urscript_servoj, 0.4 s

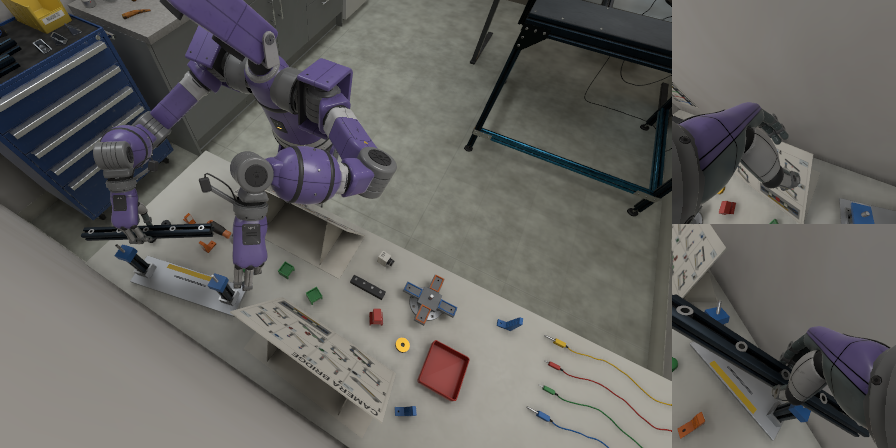R joints 82 24 -40 94 49 -88 15, 584 -69 250, -1 1 -100, 86 50 0, 25, tips 15 28 124, 24 67 125, 7 68 126, -10 43 55. L joints 119 57 -70 98 63 -94 84, 576 299 400, 20 -24 -95, -72 -69 2, 54, tips 15 -12 124, 23 -81 125, 7 -81 125, -10 -40 66. Torso joints 461. Base. Camera 725 619 1063, -45 -25 -85, -50 87 1
servoj([1.4283, 0.4202, -0.6969, 1.6381, 0.8637, -1.5378, 0.2604]) # right
rq_move(189) # right
set_thumb([0.015, 0.028, 0.124]) # right
set_index([0.024, 0.067, 0.125]) # right
set_middle([0.007, 0.068, 0.126]) # right
set_ring([-0.010, 0.043, 0.055]) # right
servoj([2.0848, 1.0029, -1.2296, 1.7175, 1.1013, -1.6418, 1.4686]) # left
rq_move(112) # left
set_thumb([0.015, -0.012, 0.124]) # left
set_index([0.023, -0.081, 0.125]) # left
set_middle([0.007, -0.081, 0.125]) # left
set_ring([-0.010, -0.040, 0.066]) # left
set_torso([0.461])
set_base([0.000, 0.000, 0.0000])

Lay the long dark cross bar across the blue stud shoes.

servoj([1.4923, 0.2016, -0.8021, 1.4488, 0.5824, -1.5430, 0.5669]) # right
rq_move(229) # right
set_thumb([0.016, 0.047, 0.118]) # right
set_index([0.022, 0.056, 0.122]) # right
set_middle([0.006, 0.058, 0.122]) # right
set_ring([-0.010, 0.044, 0.056]) # right
servoj([2.0848, 1.0035, -1.2291, 1.7195, 1.1020, -1.6424, 1.4699]) # left
rq_move(113) # left
set_thumb([0.015, -0.013, 0.124]) # left
set_ring([-0.010, -0.040, 0.065]) # left
